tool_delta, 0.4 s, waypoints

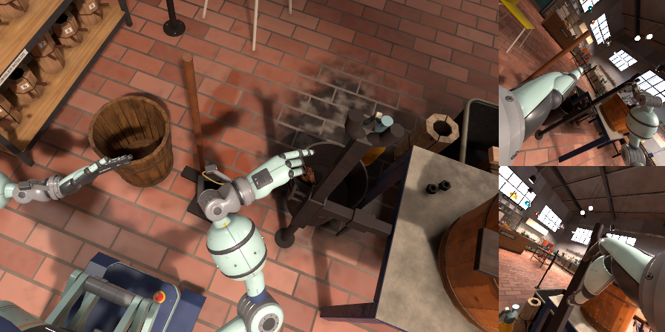R 159 757 331, 69 59 41, 56 -80 20, 58, tips 15 -3 124, 15 97 125, 6 44 74, -10 40 66. L -309 919 310, 89 0 -45, -45 -3 -89, 28, tips 55 -104 75, 26 -140 101, 5 -154 102, -18 -145 97. Camera 1719, 6 92 39, 100 -7 0

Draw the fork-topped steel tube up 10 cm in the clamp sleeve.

R478548468499533538501t500500500i500500500m500500499r500500500 L500500500500500500501t500500500i501498497m500500500r500500500
